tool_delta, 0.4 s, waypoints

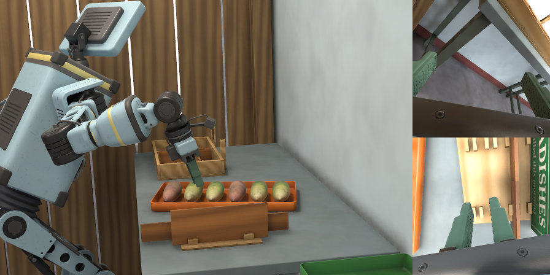R -43 447 1559, 30 95 7, 25 -1 -97, 22. L -536 591 2450, 96 27 -10, 7 -56 -83, 110. Base. Camera 585, -1 21 98, 100 5 0

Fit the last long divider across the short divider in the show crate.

R482558514496501514500 L500500500 B500500500
